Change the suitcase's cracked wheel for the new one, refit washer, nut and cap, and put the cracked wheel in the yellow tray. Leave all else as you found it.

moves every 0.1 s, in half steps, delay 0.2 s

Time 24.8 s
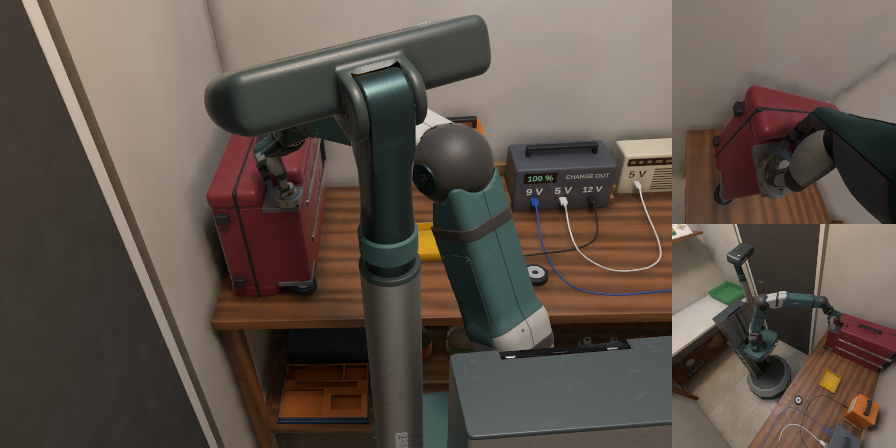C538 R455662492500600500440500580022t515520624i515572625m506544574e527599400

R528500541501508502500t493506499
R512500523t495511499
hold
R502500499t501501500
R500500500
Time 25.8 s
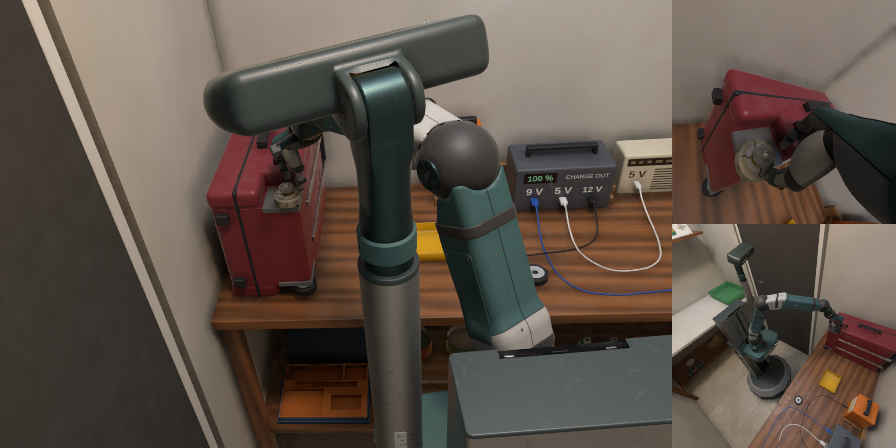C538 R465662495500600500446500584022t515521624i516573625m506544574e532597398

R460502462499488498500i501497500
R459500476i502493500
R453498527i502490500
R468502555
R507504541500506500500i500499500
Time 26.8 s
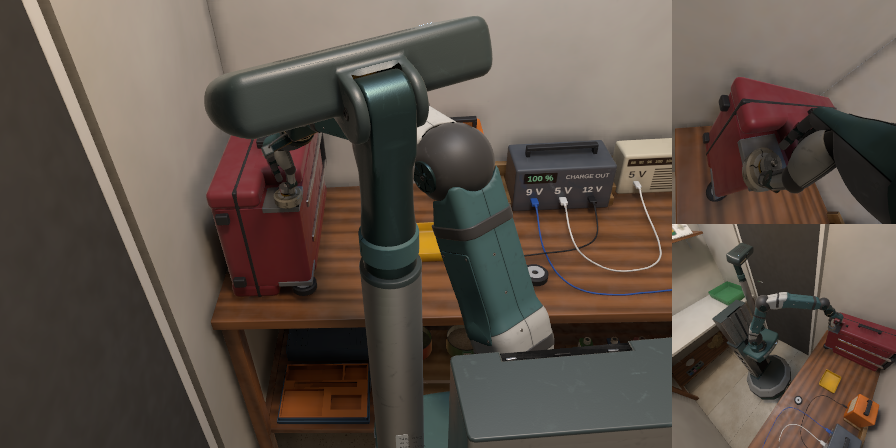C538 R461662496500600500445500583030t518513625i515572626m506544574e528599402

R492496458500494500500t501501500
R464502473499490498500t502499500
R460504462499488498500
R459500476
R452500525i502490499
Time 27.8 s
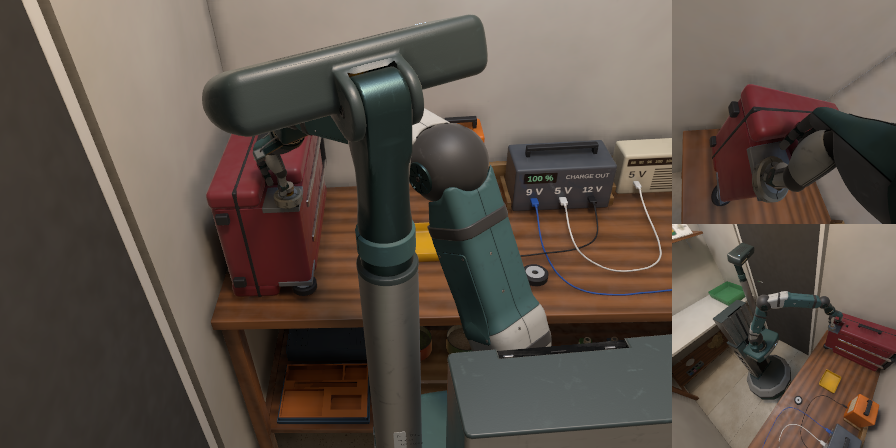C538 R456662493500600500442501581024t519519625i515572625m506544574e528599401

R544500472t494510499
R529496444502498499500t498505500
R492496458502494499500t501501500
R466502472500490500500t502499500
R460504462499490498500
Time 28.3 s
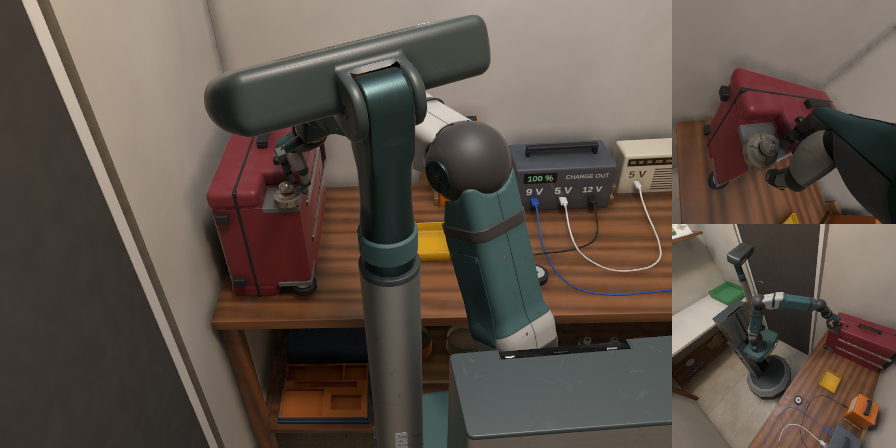C538 R466661491500600500445500584021t513522624i515573626m506544574e533596396

R459500476499492498500
R453500527i502490499
R467502553500502500500i501494499
R507502541500506500500i500499500
R536496527501508502500
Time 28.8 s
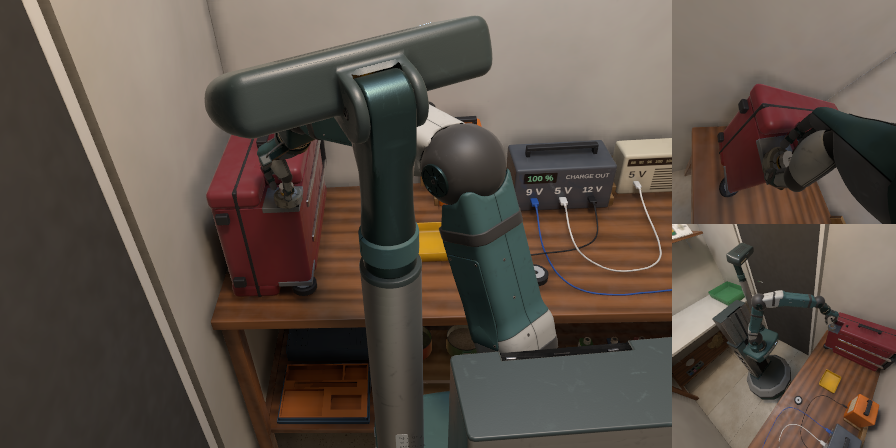C538 R457661489500600500440500580022t515521624i515573625m506544574e529597398

R539498537501510502500
R540500522500508500500t493506499i500501500
R544500472t494510499
R529498444502498499500t498506500
R492496458500494500500t501501500
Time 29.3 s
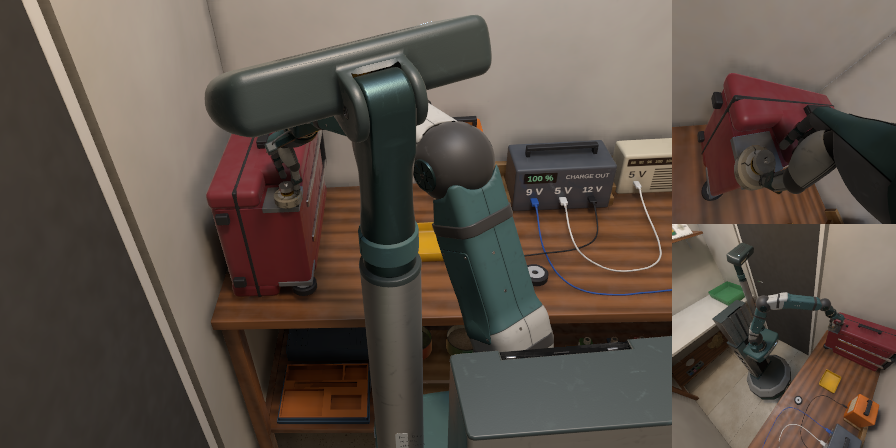C538 R463662498500600500446500584026t516517624i515573625m506544574e529599401

R466502472500492500500
R460502462499490498500t501498500i501497500
R459500476499492498500i502493500
R453500527i501489499
R468502555500502500500
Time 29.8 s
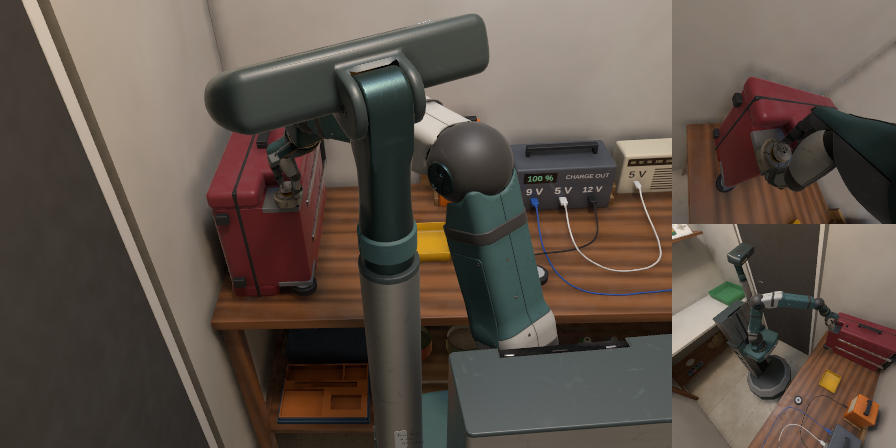C538 R461661487500600500441500581026t515522624i514581626m506544574e533596394

R507502541500506500500i500499500
R536496527501508502500i500502500
R540498538501510502500t496503500
R527500540t494507499
R511500521500502500500t496511499
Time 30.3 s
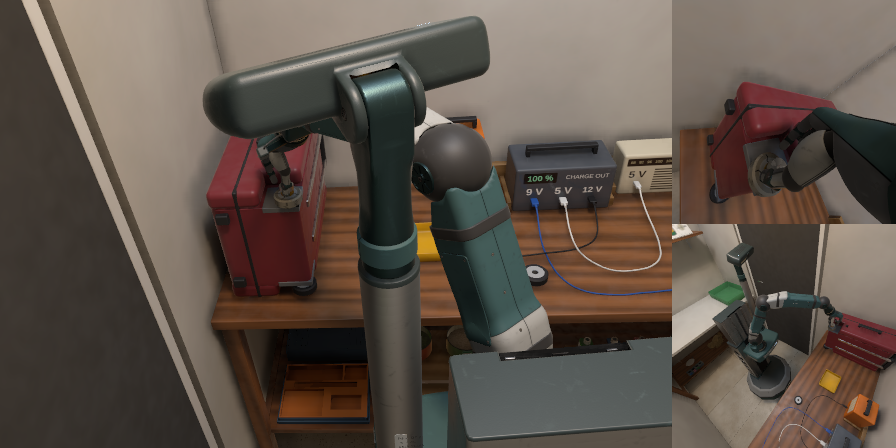C538 R458661494500600500443500582028t520515625i515572625m506544574e528599401

hold
R502500499t501501500
hold
Rt501498500
R504500495
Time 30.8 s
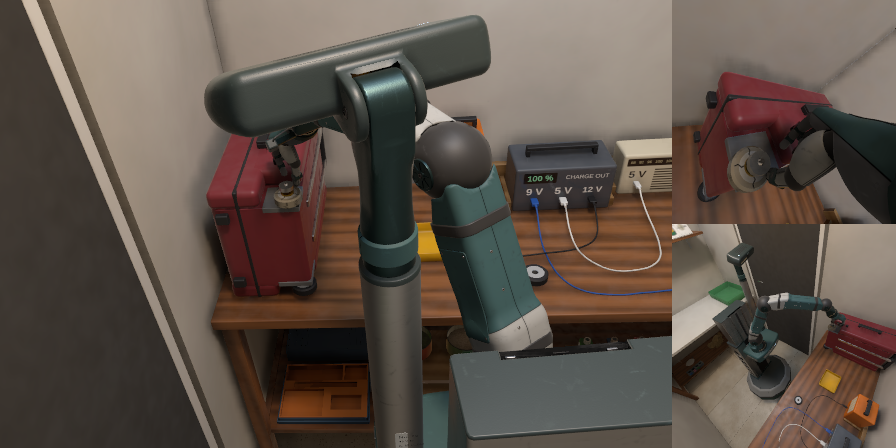C538 R462661499500600500446500584021t514523624i515573625m506544574e528600403

R524498466
R536498440
R511496446500496500500
R475500468500492500500
R460504471499490498500
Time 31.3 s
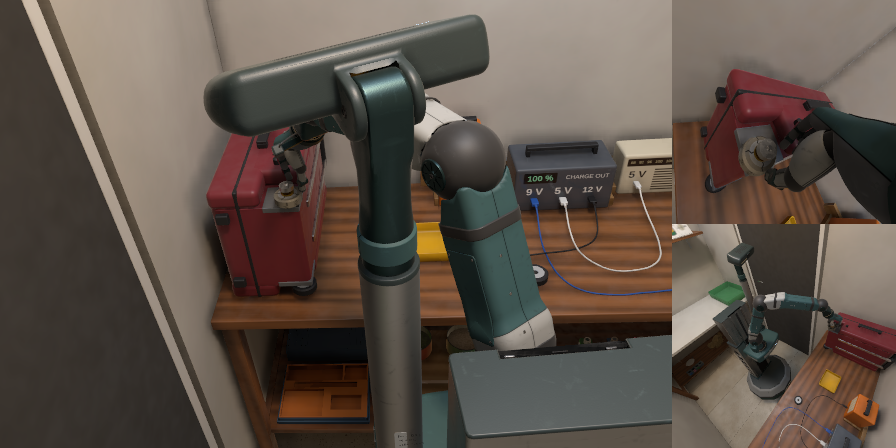C538 R466661493500600500446500584022t515521624i515573625m506544574e532596397

R460500462499490498500i501495500
R457500499i502491500
R456500546i501490500
R483502553500504500500i500497500
R522500531500508500500i500501500
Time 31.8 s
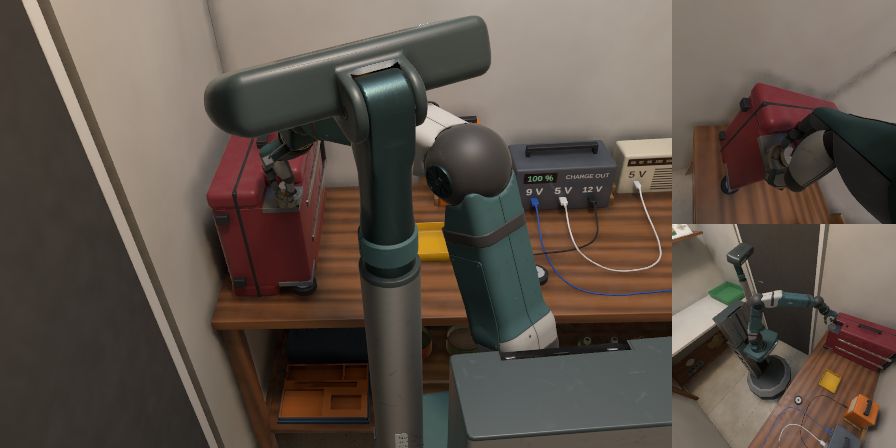C538 R458661487500600500440500580023t515521624i515574625m506544574e531596396

R542496530501510502500
R539500537501508502500t494504500i500501500
R542500500502504499500t493508499
R540498451t496509499
R513496445500496500500t500502500
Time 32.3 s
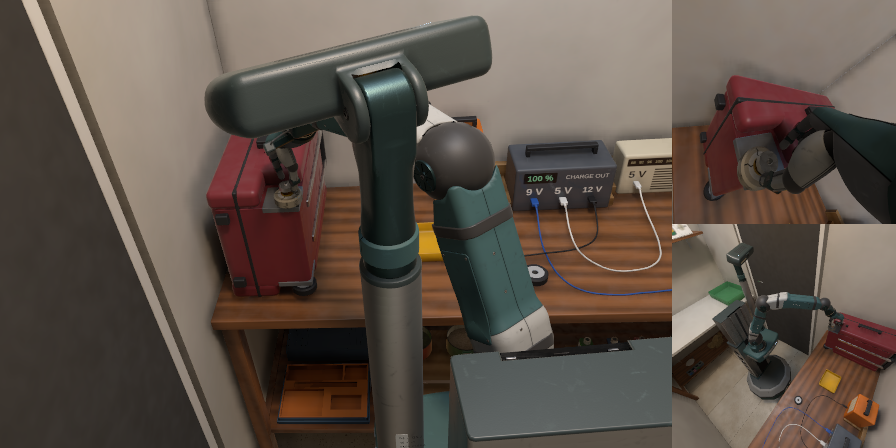C538 R462661497500600500445500584029t516515625i515573625m506544574e529599402

R474500466500492500500
R459504472499490498500
R460502462499490498500t501499500
R457500499i502491499
R456500546i502490499
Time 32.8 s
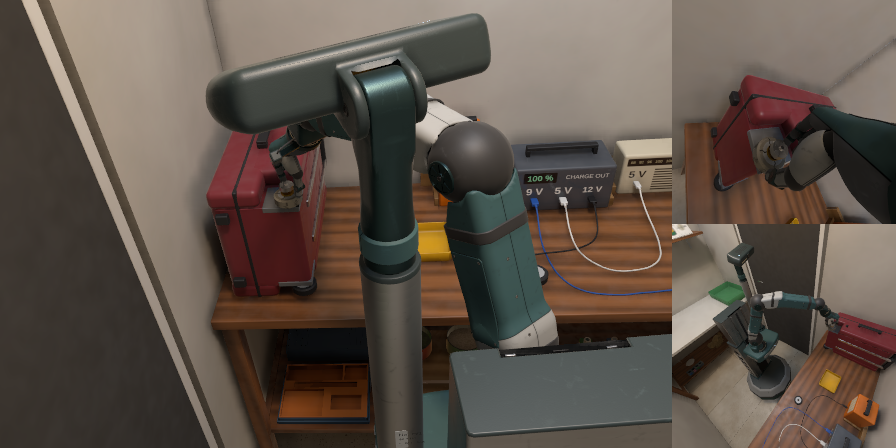C538 R462661488500600501442500581025t514522624i513580626m506544574e533596395

R485502552500504500500i500497500
R524500530501508502500i500501500
R542496530501510502500
R539500537500510500500t494503500
R540500501t493508499
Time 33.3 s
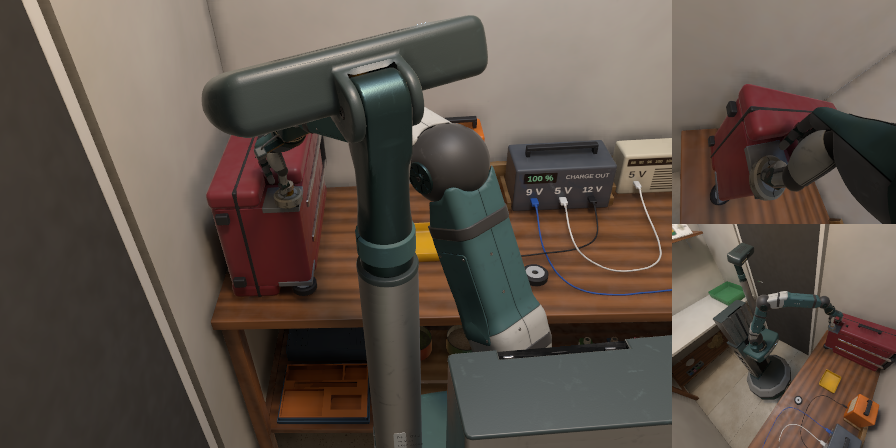C538 R457661493500600500442500582025t520518625i516571625m506544574e528599401

R541498453t496509499
R514496447503496501500t500503499
R476500465500492500500t502500500
R459504469499490498500i500499500
R458502463499490498500
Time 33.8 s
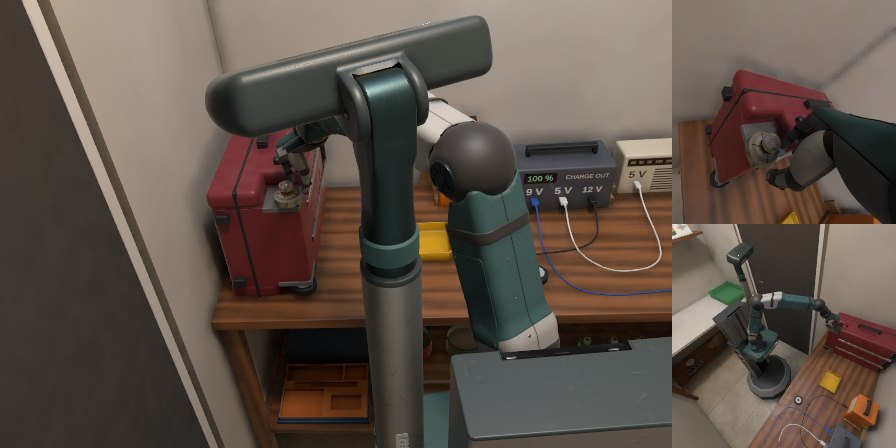C538 R466660490499600501445499584021t513522624i515573625m506544574e533596395

R457500499t500499500i502491500
R456500546i501491500
R485502552500504500500i500497500
R524500530500508500500i500501500
R542496530501510502500
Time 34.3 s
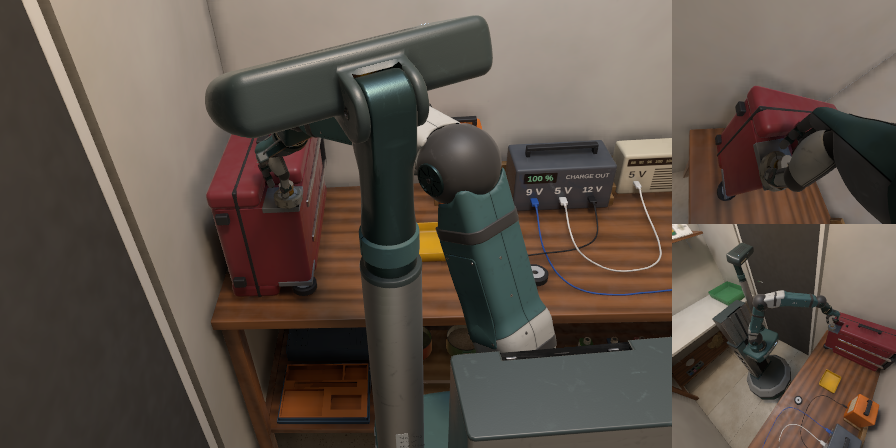C538 R455661491500600500440500580022t515521624i515572625m506544574e528598399

R536500539500508500500t495504500
R529500513500504500500t497508500
R523496476t499507500
R503494463503496501500t500502500
R479498471500492500500t501499500
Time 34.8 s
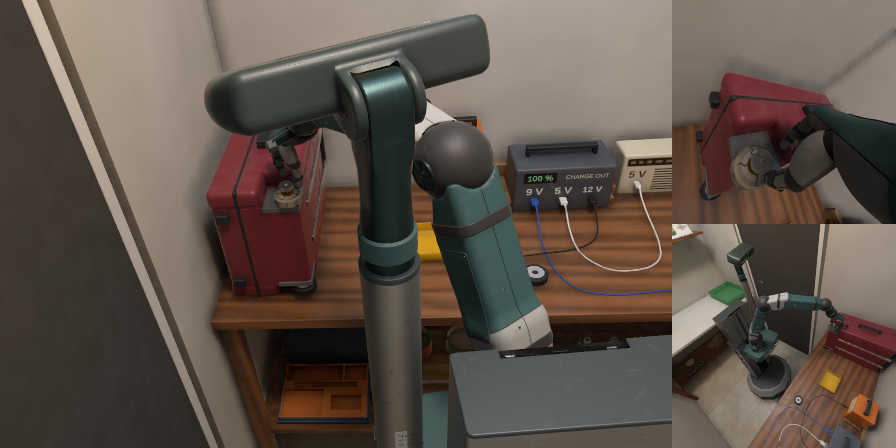C538 R462661498500600499446501584024t514520625i516573625m506544574e529599401

R478502483
R491500494
hold
hold
Rt500506500i499495500
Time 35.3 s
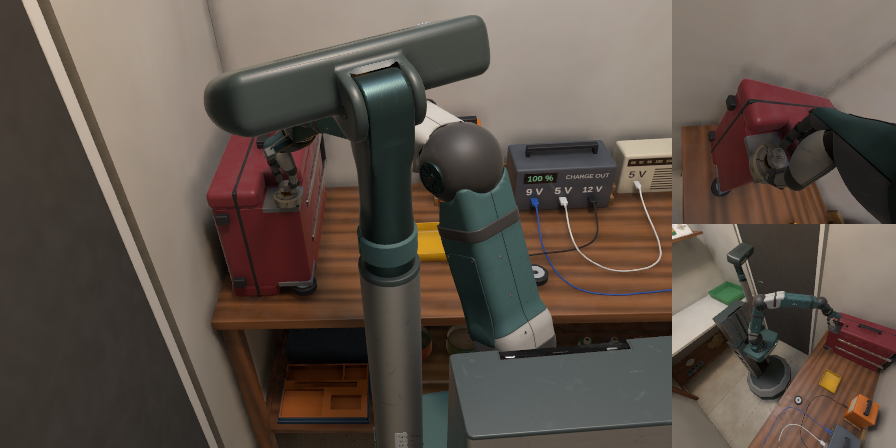C538 R461660492500600500443500582023t515521625i516573625m506544574e531597398

hold
Rt500506500i500495500
Rt500505500i500494500
Rt500505500i500494500
Rt500503499i500497499
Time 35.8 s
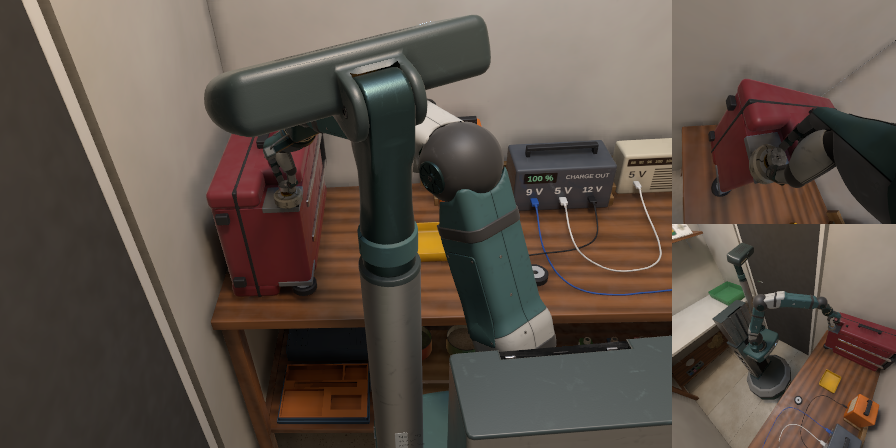C538 R461660492500600500443500582015t515526625i515569626m506544574e530597398

Rt501509497i502491497m500500498
Rt501515495i502486495m500500497
R500498500t501516495i502485495
R500488500i502485496m500500497
R500478500m500500497
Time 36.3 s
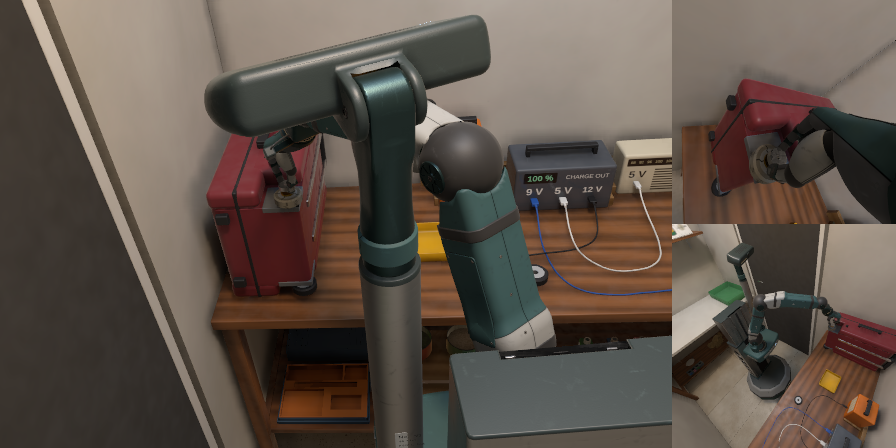C538 R461660492500600500443500582012t515528624i515566625m506544572e530597398

R499474503m500500497
R499474510m500500497
R500480531500502500500
R500486552500506500500t501514496m500500497
R498492572500508500500
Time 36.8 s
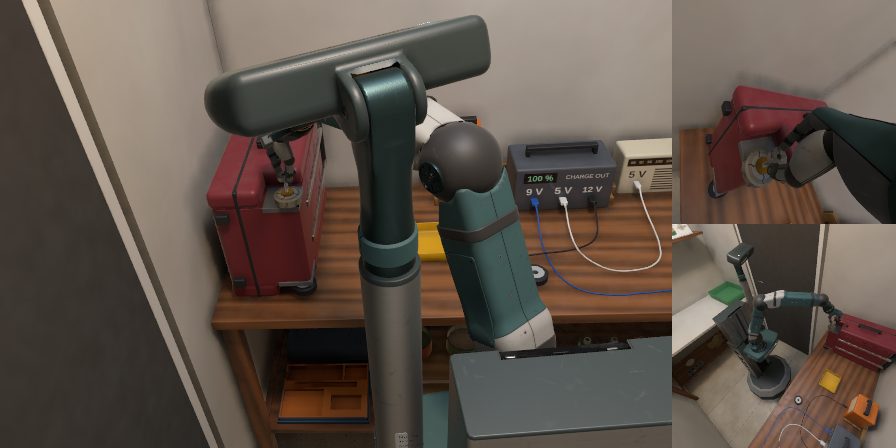C538 R460655493500600500443500582011t515529624i515567625m506544568e530597398

R498496584500508500500m500500497
R499500585500508500500
R499502578503506501500
R500508561503504501500m500501498
R500514542
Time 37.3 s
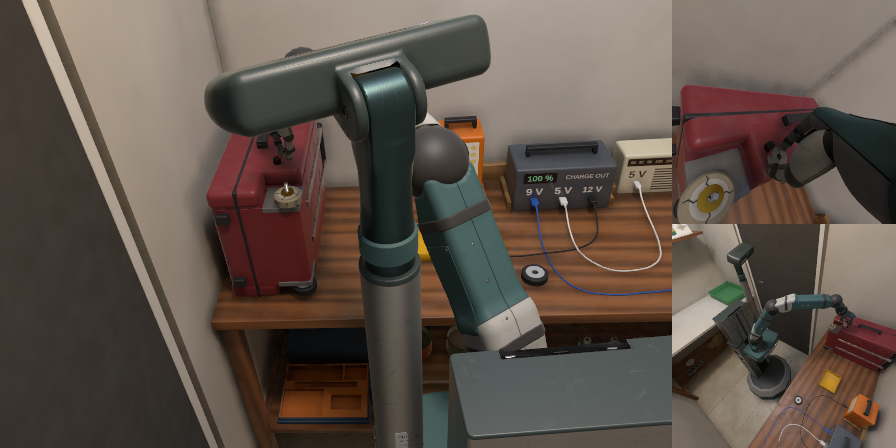C538 R460653513500600499449501586012t515529624i515567625m507544564e523606413

R500516523501502502500
R501516509
R503516501
R502514499
R500508500
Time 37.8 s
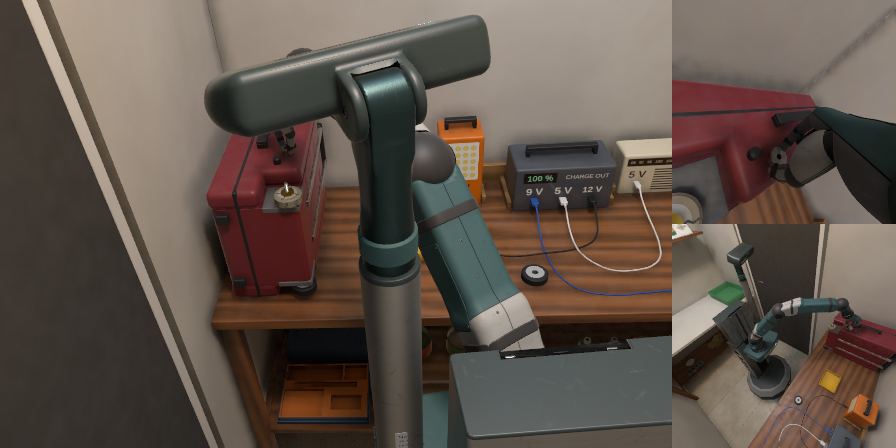C538 R459657521500600500451500587012t515529624i515567625m507545562e521612421

hold
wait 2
Rt500507498i501492498
Rt499500500i500499500
Rt500498500i500502500
Rt500496500i500504500
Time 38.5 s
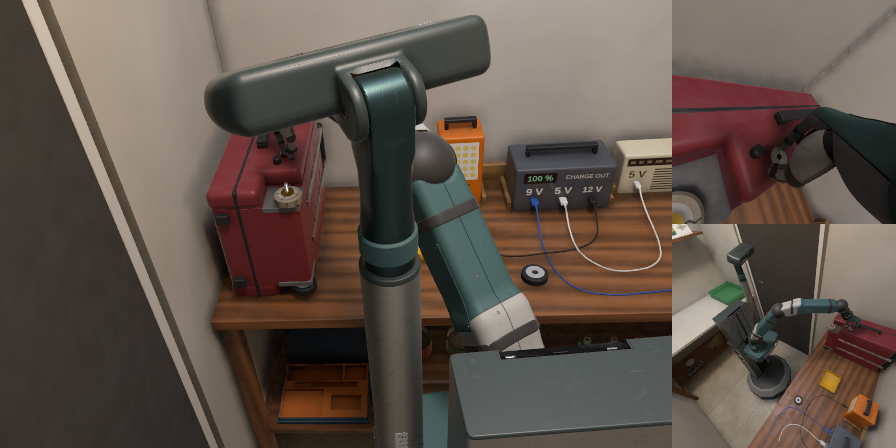C538 R459659521500600500451500587012t515529624i515567625m507545562e521612421

Rt500493500i500507500m500499503
Rt500493500i500507500m500499507
Ri500504500m500498507
Ri500501500m500499507
R502496499m500500505
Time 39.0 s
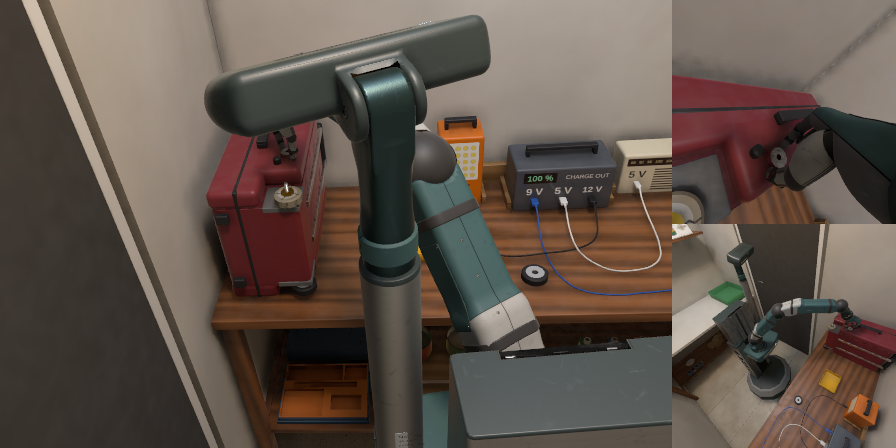C538 R459659521500600500451500587022t515522624i515574625m507544565e521612421

R502488499m500501504
R500478500
R500474500
R500478500
hold
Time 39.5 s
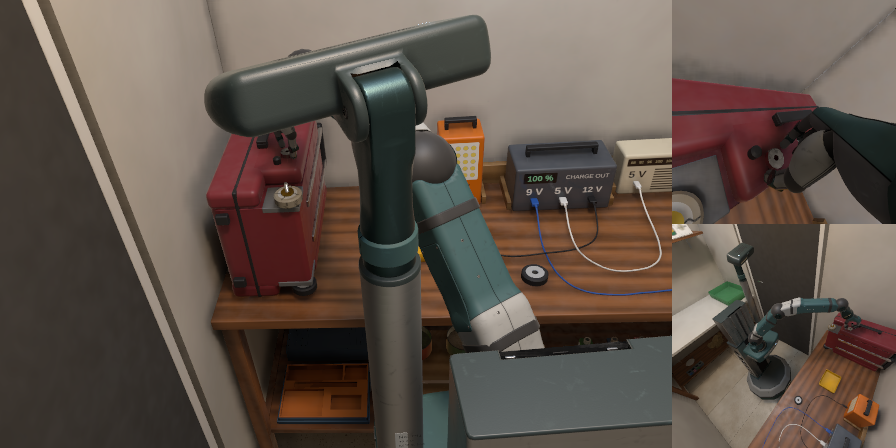C538 R460656521500600500451500587025t515519624i515575625m507544573e521612421

hold
R500500500
hold
Rt500499500i500501500
Rt500493501i500509501
Rt500482502i500520501
Rt500474500i500526499
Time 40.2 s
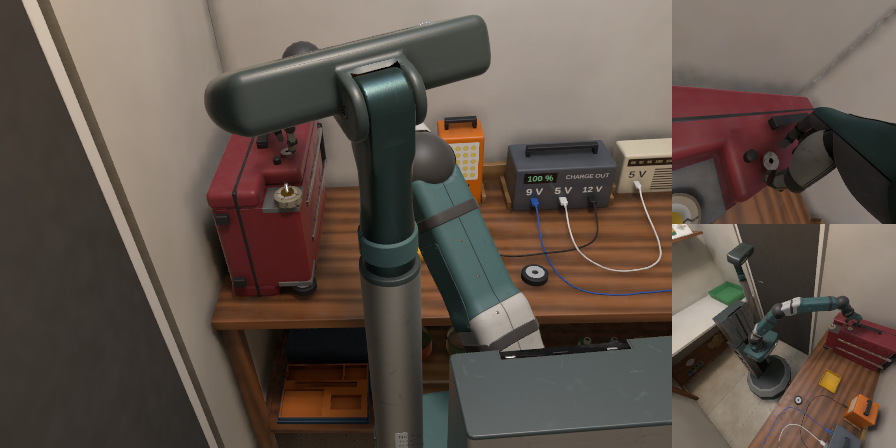C538 R460653521500600500451500587025t515519624i515575625m507544574e521612421

Rt500476498i500522497
hold
hold
hold
hold
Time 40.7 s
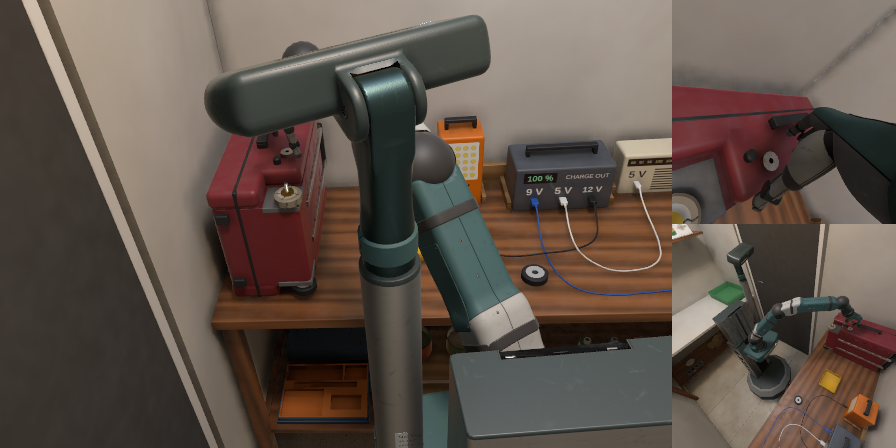C538 R460653521500600500451500587069t515490624i515604624m507544574e521612421

R502500492t500514501i500489502
R503498482500498500500t500515501
R502496473t500514499i500487501
R502500468500498500500t500509493i500489493
R500502462500496500500t501511487i500490490
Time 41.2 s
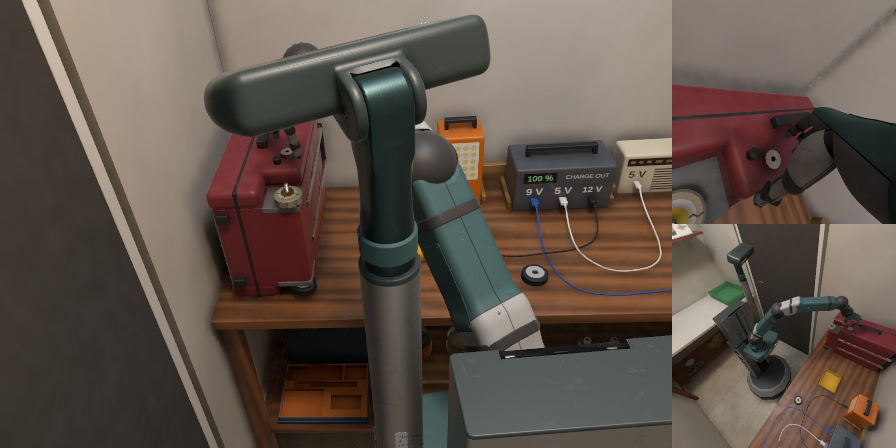C538 R460653519500600500450500587056t515499625i515597626m507544574e521611419

R500504455500496500500t501510484i501488483
R503504448499496498500t501510488i501490488
R504506446499496498500t500505493i501491492
R502506447500496500500i500498498
R500506448500496500500t500501499i500499499
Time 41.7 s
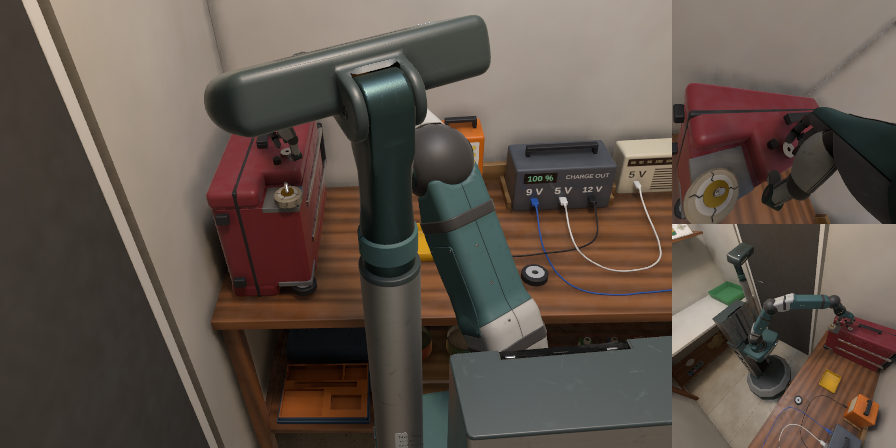C538 R460654508500600500447500585030t516516609i516577610m507544574e525604410

R500506455499496498500t500503500i500498499
R500506462499496498500i500498500
R501508471i500497500
R501510478500498500500i500500501
R499508487t500502499i500497499
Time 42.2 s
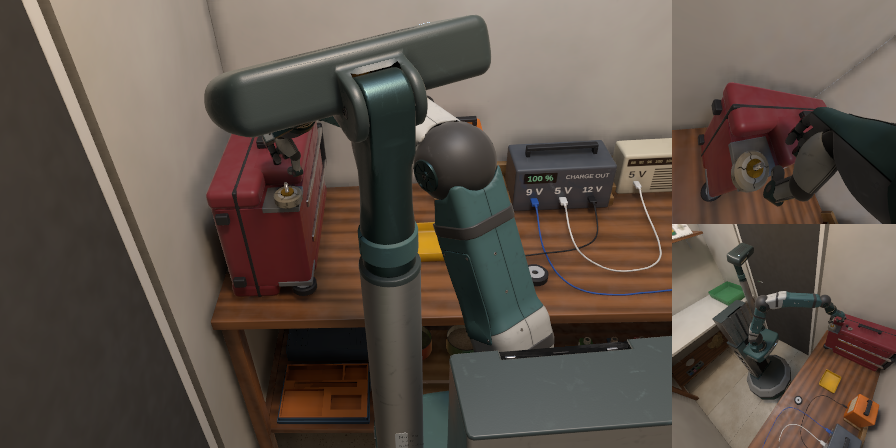C538 R461656496500600501444500583023t516520606i517573607m507544574e529598400

R499508491t501500500i500501500
R500506496
R501504497
Rt500499500
hold
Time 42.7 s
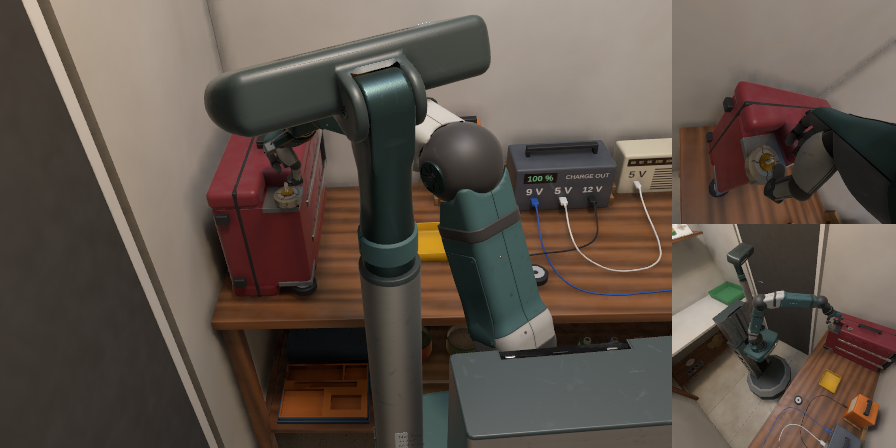C538 R461658492500600500443500582021t517522606i517572607m507544574e531597398

hold
R500514500496500498500
R500528500495500496500
R500536500495500496500
R500534500495500496500
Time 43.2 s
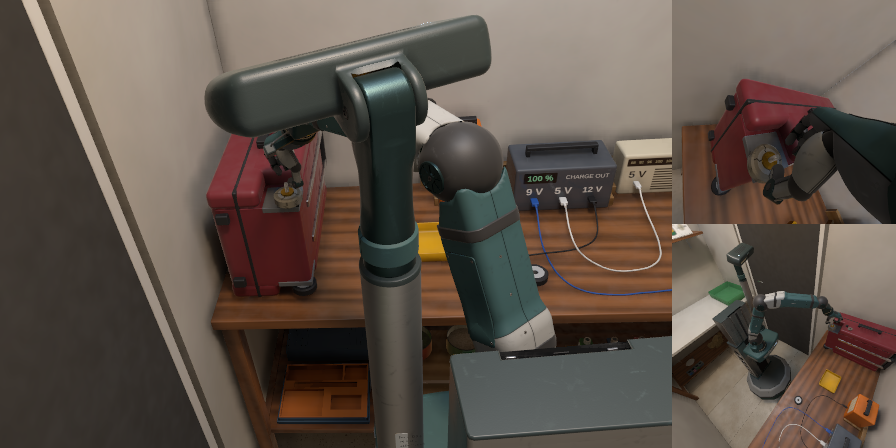C538 R461660492501600499443502582023t517521606i517573608m507544574e530597398

R500524500496500498500
R500518500
hold
hold
hold
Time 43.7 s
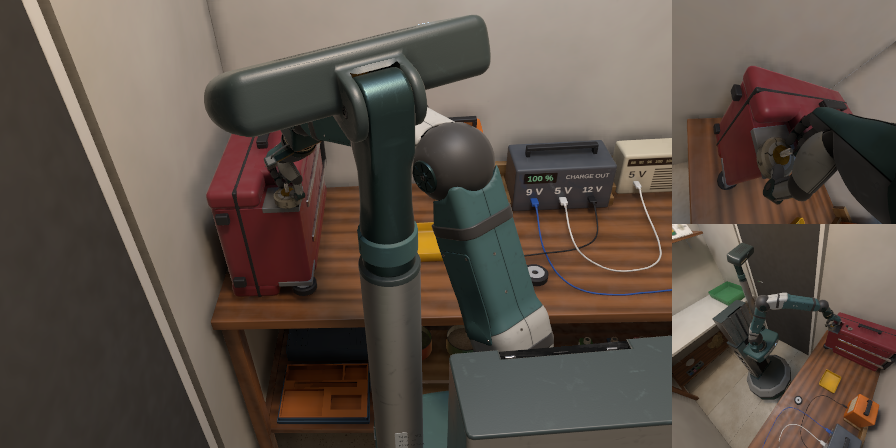C538 R461667492503600496443505582023t517521606i517573607m507544574e529598401

Rt500505500i500496500
Ri500495500
hold
Ri500495500
Rt500501500i500495500
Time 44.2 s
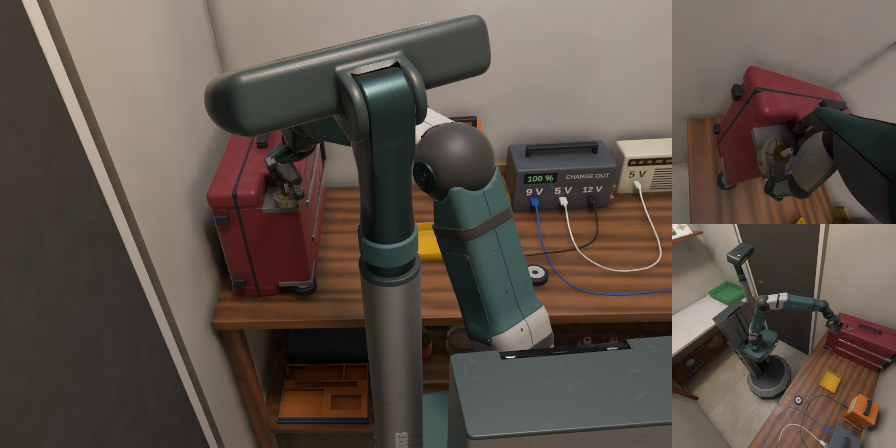C538 R461667492503600496443505582017t517525606i517569607m507544574e529598401

Rt500502500
Rt501503500i501495500
Rt501503500i500501500
Rt500499500i500499500
Rt500501499i500498499m500500499
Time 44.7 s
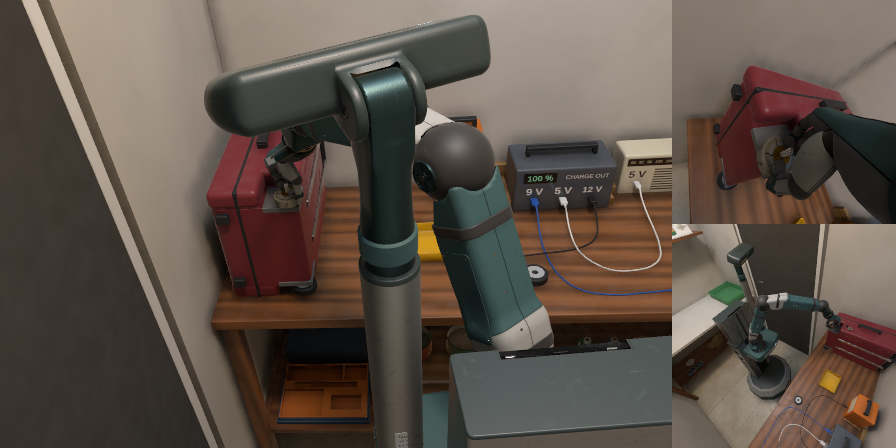C538 R461667492503600496443505582012t517527606i518564608m507544574e529598401

Rt500502499i501496499m500500497
R500492500
R502480499t500503499i500496499m500500497
R502474499i500496499m500500497
R500474500t500503499m500500497
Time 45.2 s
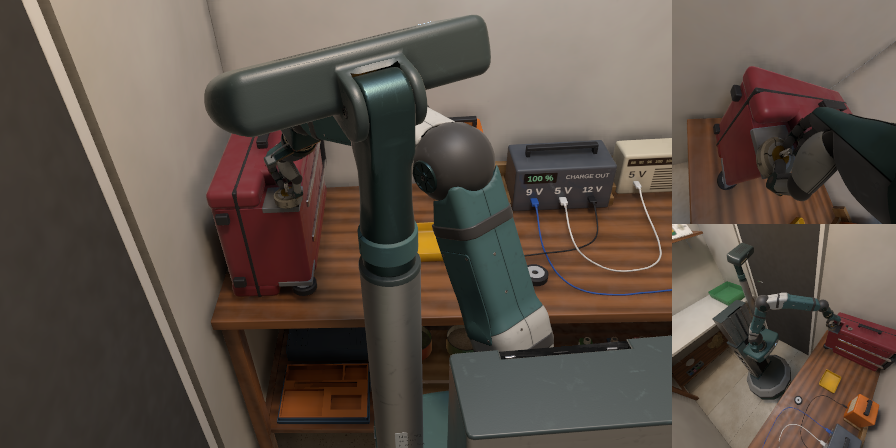C538 R461666492503600496443505582011t517528606i518564608m507544571e529598401

R498474504i501495498m500500497
R495474508m500500497
R484480524
R472486541m500501498
R457492560
